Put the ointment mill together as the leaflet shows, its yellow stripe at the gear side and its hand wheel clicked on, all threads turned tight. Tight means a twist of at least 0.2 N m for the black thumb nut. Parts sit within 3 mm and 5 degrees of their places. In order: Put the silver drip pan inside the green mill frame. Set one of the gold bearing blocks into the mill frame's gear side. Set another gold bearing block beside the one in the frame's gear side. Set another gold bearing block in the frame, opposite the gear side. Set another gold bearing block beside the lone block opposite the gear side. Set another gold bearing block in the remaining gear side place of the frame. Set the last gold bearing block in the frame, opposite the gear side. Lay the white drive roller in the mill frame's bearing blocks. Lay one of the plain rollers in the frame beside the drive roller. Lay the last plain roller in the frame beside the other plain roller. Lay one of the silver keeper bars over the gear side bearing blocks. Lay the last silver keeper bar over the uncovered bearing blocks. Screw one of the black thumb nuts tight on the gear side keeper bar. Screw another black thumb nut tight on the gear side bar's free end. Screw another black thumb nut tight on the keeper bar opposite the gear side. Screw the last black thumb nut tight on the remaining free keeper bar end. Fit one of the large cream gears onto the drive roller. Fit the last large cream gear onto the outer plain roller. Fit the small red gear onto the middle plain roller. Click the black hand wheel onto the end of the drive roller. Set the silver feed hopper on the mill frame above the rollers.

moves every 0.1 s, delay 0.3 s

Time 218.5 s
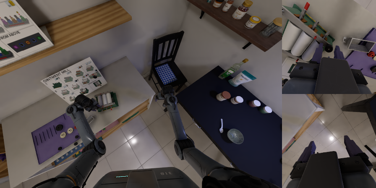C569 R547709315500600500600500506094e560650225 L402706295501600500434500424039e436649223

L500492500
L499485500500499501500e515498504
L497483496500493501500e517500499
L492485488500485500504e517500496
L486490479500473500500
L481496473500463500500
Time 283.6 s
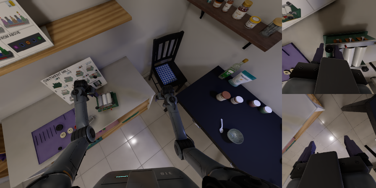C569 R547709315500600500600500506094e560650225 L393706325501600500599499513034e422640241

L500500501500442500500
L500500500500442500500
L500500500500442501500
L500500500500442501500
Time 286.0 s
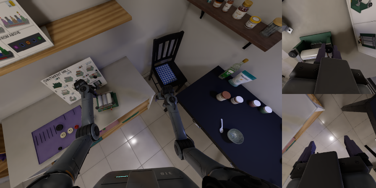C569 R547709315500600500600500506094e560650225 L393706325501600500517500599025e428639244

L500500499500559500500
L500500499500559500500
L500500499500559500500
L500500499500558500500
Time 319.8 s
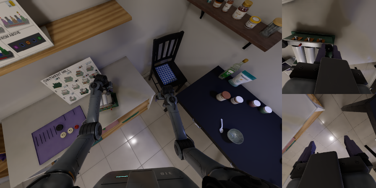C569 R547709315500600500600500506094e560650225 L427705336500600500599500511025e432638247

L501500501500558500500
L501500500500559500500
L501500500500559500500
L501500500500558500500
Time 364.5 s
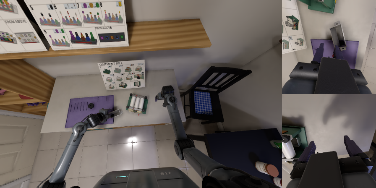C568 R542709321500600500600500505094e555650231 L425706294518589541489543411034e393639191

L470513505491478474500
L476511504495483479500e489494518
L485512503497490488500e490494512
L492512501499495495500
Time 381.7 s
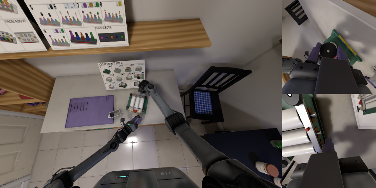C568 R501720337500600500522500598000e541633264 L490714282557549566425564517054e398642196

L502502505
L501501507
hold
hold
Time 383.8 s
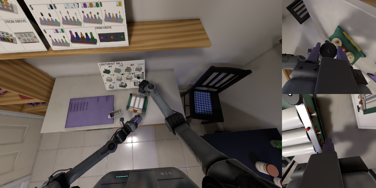C568 R501720337500600500522500598000e541634264 L490705282557549566425564517054e395640194

L501522500
L500515500
L500509502
L501505504
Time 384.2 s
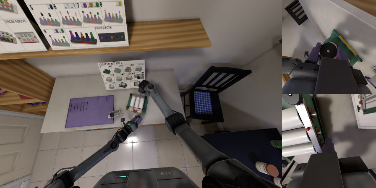C568 R501720337500600500522500598000e541634264 L491714282557549566425564517054e399642195

L501502506
L501500507
hold
hold
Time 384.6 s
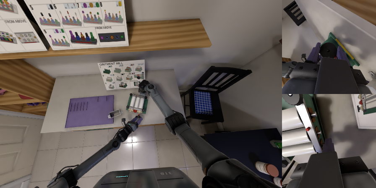C568 R501720337500600500522500598000e541634264 L491719283557549566425564517054e401644197

hold
L501500502
L500498499
L500491497
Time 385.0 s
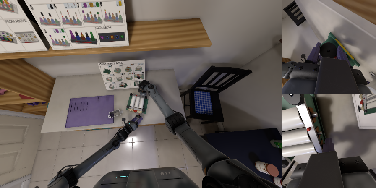C568 R501720337500600500522500598000e541634264 L491719283557549566425564517054e401644197

L499484496
L499477498
L500474500
L500477500
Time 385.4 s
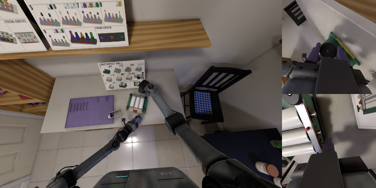C568 R501720337500600500522500598000e541634264 L491716282557549566425564517054e400643196

L500483500
L500491500
hold
hold
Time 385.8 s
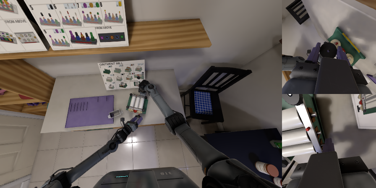C568 R501720337500600500522500598000e541634264 L491706282557549566425564517054e396641195

hold
L500507500
L500516500
L501523500
L500527500
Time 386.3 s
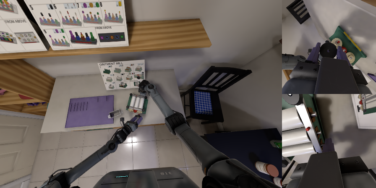C568 R501720337500600500522500598000e541634264 L491705282557549566425564517054e395640194

L500522500
L500515500
L500509501
L501506503
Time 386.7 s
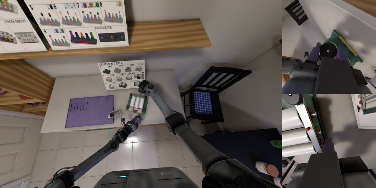C568 R501720337500600500522500598000e541634264 L491714282557549566425564517054e399642196

L501503506
L501500507
L502500507
hold
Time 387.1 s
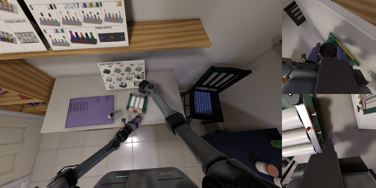C568 R501720337500600500522500598000e541634264 L491719282557549566425564517054e401644197

hold
L501500503
L500498499
L500491498
L499484497
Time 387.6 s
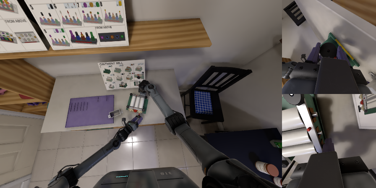C568 R501720337500600500522500598000e541633264 L491719283557549566425564517054e401644198

L499477498
L500474499e491494492
L500477500
L500483500
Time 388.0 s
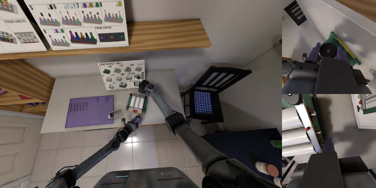C568 R501720337500600500522500598000e541634264 L491716282557549566425564517054e399643196

L500491500
L500497500
hold
hold
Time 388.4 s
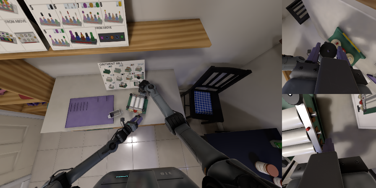C568 R501720337500600500522500598000e541634264 L491706282557549566425564517054e396641194

L500508500
L501516500
L501522500499501500500
L501526500
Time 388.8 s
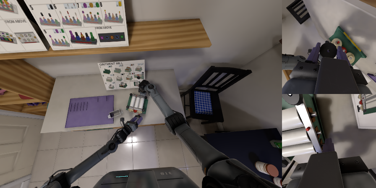C568 R501720337500600500522500598000e541634264 L491706282557549566425564517054e395640194

L500522500
L500515500
L500509502
L501505504
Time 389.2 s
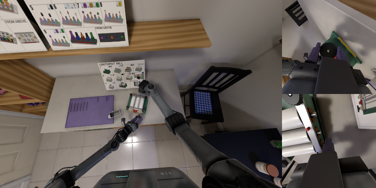C568 R501720337500600500522500598000e541634264 L491716282558550565425564517054e399642196

L501502506
L501500507
L501499508
hold
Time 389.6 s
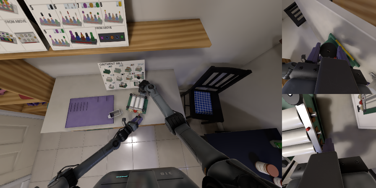C568 R501720337500600500522500598000e541634264 L491719282558550565425564517054e401644197

hold
L500499504
L499497500
L499491498
L499484498
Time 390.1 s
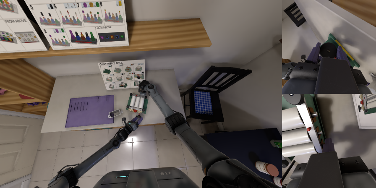C568 R501720337500600500522500598000e541633264 L491719283558550564425564517054e401644198

L499477498
L500473499
L500477500
L500483500
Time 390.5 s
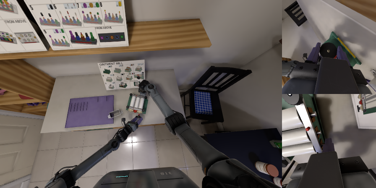C568 R501720337500600500522500598000e541634264 L491714282558550565425564517054e399643196

L500491500
hold
L501500500
hold
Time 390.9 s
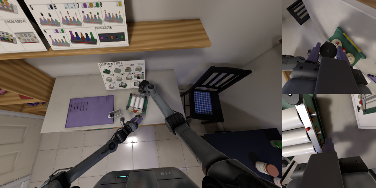C568 R501720337500600500522500598000e541634264 L491705282558550565425564517054e395640195

L500501500
L500507500
L499515499
L499522499
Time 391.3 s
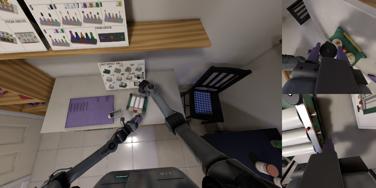C568 R501720337500600500522500598000e541634264 L491705282558550565425564517054e395640195

L498526499
L499522500
L500515500
L500509502
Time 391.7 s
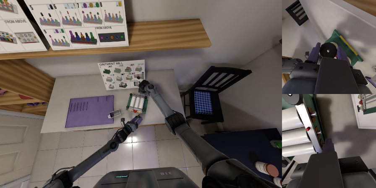C568 R501720337500600500522500598000e541634264 L491713281558550565425564517054e397641195

L500505503
L501502505
L501501506
L501500505
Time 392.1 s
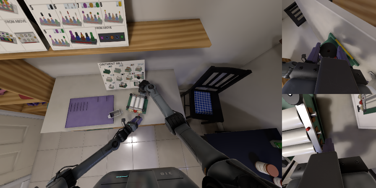C568 R501720337500600500522500598000e541634264 L491719282558550565425564517054e400643197

hold
hold
L500500501
L499498497
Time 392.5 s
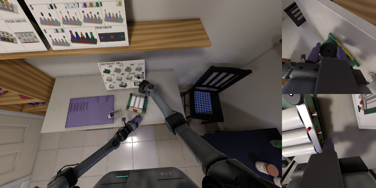C568 R501720337500600500522500598000e541633264 L491719283558550565425564517054e401644198

L499491496
L499484496
L499477498
L500474499
L500477500e492495494
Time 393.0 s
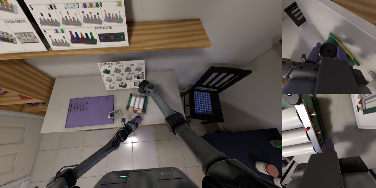C568 R501720337500600500522500598000e541634264 L491718282558550565425564517054e400643197

L500483500e495496495
L500491500e497498498
L500497500
hold
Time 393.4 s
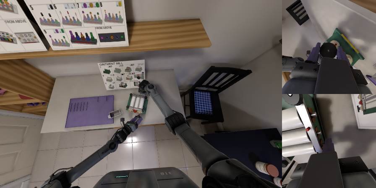C568 R501720337500600500522500598000e541634264 L490708281557550565425564517054e395640195

hold
L500506500
L500512501
L501518502
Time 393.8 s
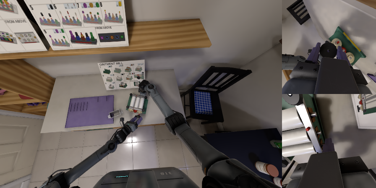C568 R501720337500600500522500598000e541634264 L490705281558550565425564517054e395640194

L500523502
L500521501
L500516501
L499511501
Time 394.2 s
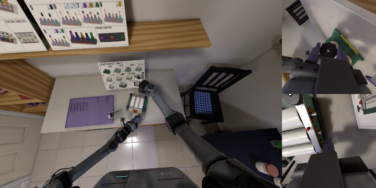C568 R501720337500600500522500598000e541634264 L490711282558550565425564517054e397641195

L499507500
L500504499
hold
hold
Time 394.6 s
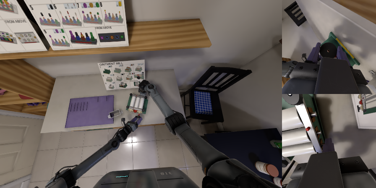C568 R501720337500600500522500598000e541634264 L490718282558550565425564517054e400643197

hold
L500500502
L501501503
hold
hold
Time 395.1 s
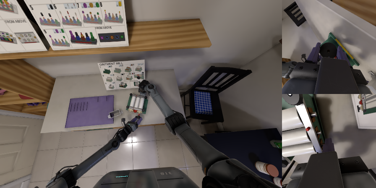C568 R501720337500600500522500598000e541634264 L490719282558550565425564517054e400643197

hold
L499500501
L500500503
L500500505
L501500505
hold
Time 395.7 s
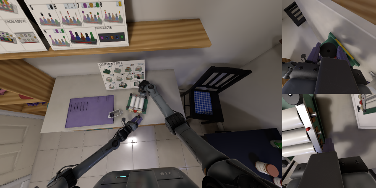C568 R501720337500600500522500598000e541634264 L491719283558550565425564517054e401643197

hold
L500499500
hold
L500500501
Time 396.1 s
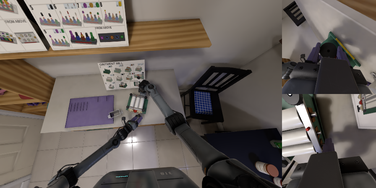C568 R501720337500600500522500598000e541634264 L491719284558550565425564517054e401644198

L501500504
L501500506
L501501506
L501501505
hold
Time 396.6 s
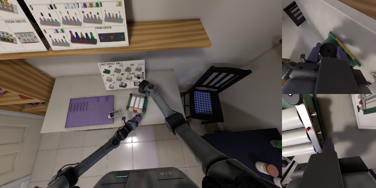C568 R501720337500600500522500598000e541634264 L491719285558550565425564517054e401644199

hold
hold
L501501506
R500499500 L501502508
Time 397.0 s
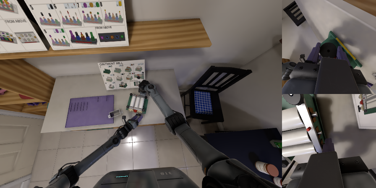C568 R501720337500600500522500598000e541634264 L491719286558550564425564517054e402644200

R500499499 L502503511501499500500
R500500499 L502503513
R500500498 L503504515
L503504517
hold
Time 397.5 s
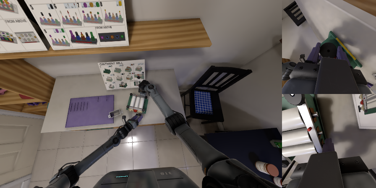C568 R501720337500600500522500597000e542634264 L491719286558549565426565517054e402644200

hold
L503504518
R500501497
L503504519
hold
L503504519501498501500
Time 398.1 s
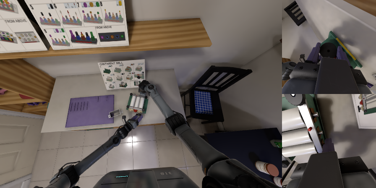C568 R501720337500600501522499597000e542634263 L491719286559549565426565518054e402644201

hold
hold
L503505520
R500501496 L504505522
L504505523
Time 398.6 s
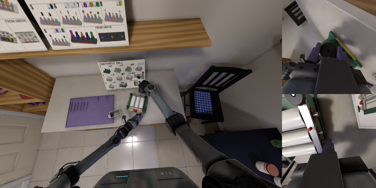C568 R501720337500600501523499597000e542634263 L491719286558549565426565518054e402644200

L504506524
L503505523
hold
hold
R501502498 L501503517
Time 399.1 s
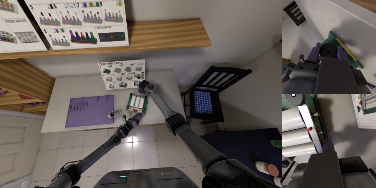C568 R501719337500600501523499597000e542634263 L492720288558549565426565518055e403645201

R501502500 L501503513
R501502502 L501502510500499500500
R502501503 L500501506
L500501502500500500500
R501499503 L500500499
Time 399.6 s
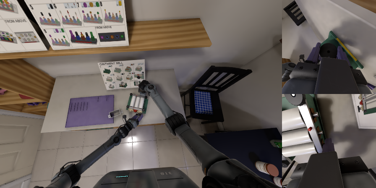C568 R501720337500600500522500598000e542634263 L492719288558549565426565518054e403645201

L499500497
L499500495
hold
hold
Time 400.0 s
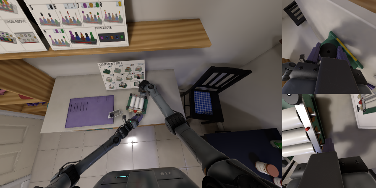C568 R501720337500600500522500598000e541634264 L492719287558549565426565517054e402645201

hold
hold
hold
R500501499
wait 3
R501499504 L500500501
R501496508 L501501503501500500510
R501486508
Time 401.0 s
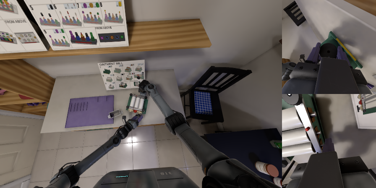C568 R501720337500600500522500598000e541634264 L492719287558549565426565517054e402644200

R501477503
R503472500500502500500
R507472497500505500500
R515480493500513500500
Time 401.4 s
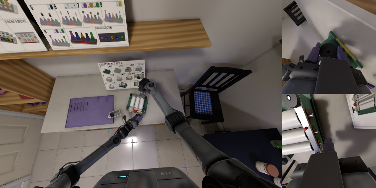C568 R502716340500600500522500598000e541632265 L492720287558549565426565518062e402645201

R524489488500522500500
R532495485500529500500 L500500500
R536498483499532500500
R537501483499533500500
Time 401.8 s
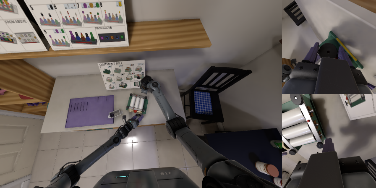C568 R506705338500600500536500593000e543637259 L492720287558549565426565518064e403645201

R536503483500534499540
R537506483500534499540
R536507483500533500540
R534508484500531500540
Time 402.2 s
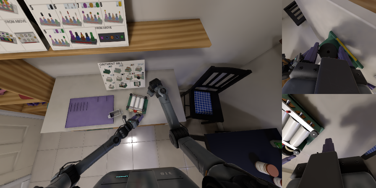C568 R522704330500600500576500565000e548644246 L492720288558549565426565518064e403645201

R530507486500528500540
R522505490500520500540
R514503494500512500540
R506502497500506499540
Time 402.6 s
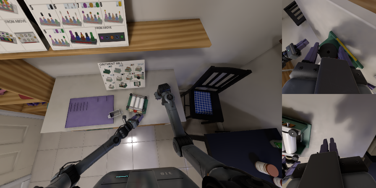C568 R537707323500600500598500522016e553649235 L492720288558549565426565518064e403645201

R502501499500502499540
R500500500500500500527
hold
L500500500500500500460
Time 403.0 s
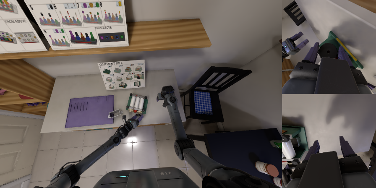C568 R542709320500600500600500505074e555650231 L492720288558549565426565518064e403645201

L500500500500500500460
L500500500500500500460
L500500500500500500460
L500500500500500500490
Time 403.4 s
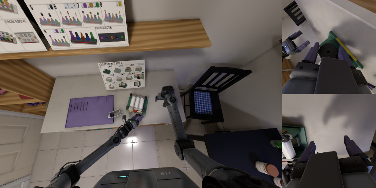C568 R542709320500600500600500505093e555650231 L492720288558549565426565518064e403645201

L500500500500500500490
L500500500500500500490
L500500501
L500500502500500500510
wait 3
